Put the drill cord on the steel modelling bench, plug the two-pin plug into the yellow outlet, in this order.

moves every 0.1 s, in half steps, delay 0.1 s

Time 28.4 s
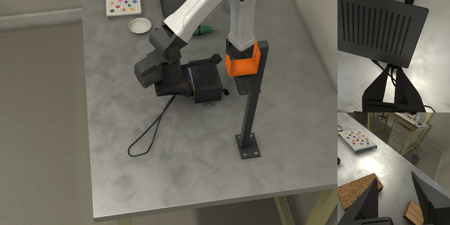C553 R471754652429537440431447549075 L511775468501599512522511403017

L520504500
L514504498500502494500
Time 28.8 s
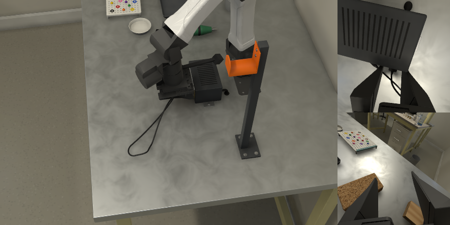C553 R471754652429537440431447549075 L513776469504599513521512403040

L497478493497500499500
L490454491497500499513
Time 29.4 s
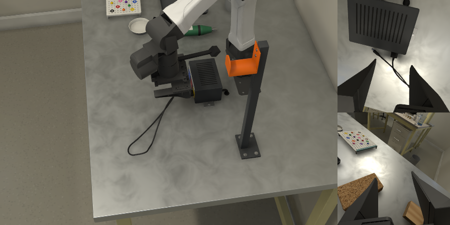C553 R471754652429537440431447549075 L507762467498599510520510403075

L466438492496502517500
hold
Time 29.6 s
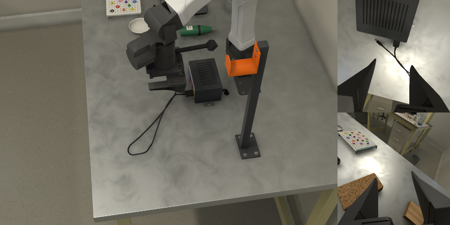C553 R471754652429537440431447549075 L503756466492599509519510402075

hold
hold
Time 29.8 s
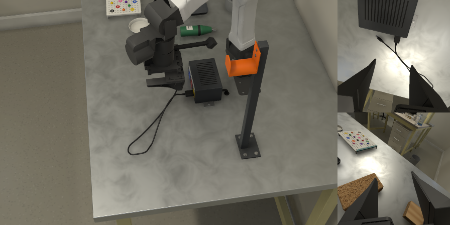C553 R471754652429537440431447549075 L503755466492599509519510402075

hold
hold
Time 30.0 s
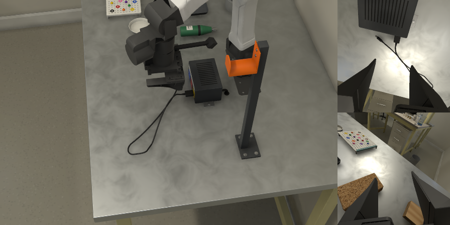C553 R471754652429537440431447549075 L503755466491599509519510402075

hold
hold
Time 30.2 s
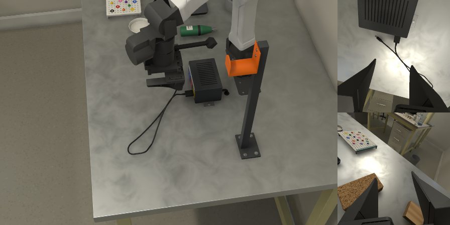C553 R471754652429537440431447549075 L503755466491599509519510402075

hold
hold
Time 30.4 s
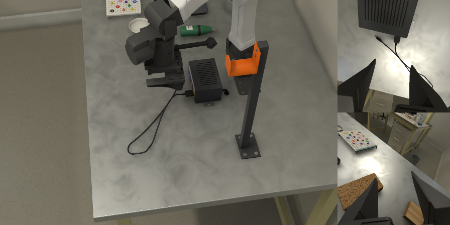C553 R471754652429537440431447549075 L503755466491599509519510402075

hold
hold
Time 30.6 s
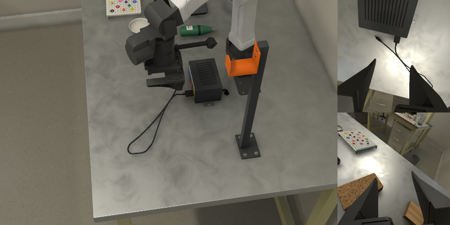C553 R471754652429537440431447549075 L503755466491599509519510402075

hold
hold
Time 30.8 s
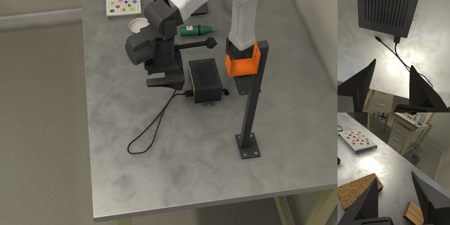C553 R471754652429537440431447549075 L503755466491599509519510402075

hold
hold
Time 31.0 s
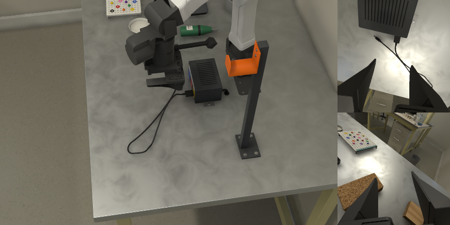C553 R471754652429537440431447549075 L503755466491599509519510402075

hold
hold
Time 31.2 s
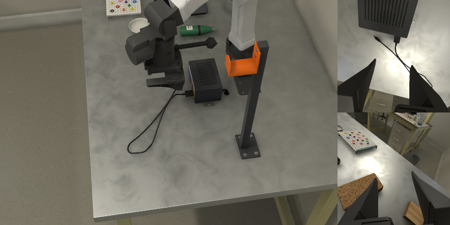C553 R471754652429537440431447549075 L503755466491599509519510402075

hold
hold
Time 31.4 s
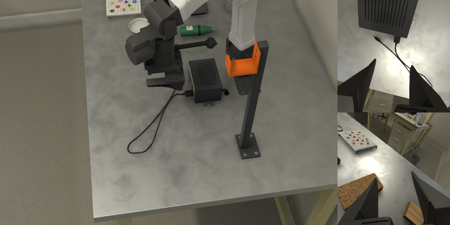C553 R471754652429537440431447549075 L503755466491599509519510402075

done
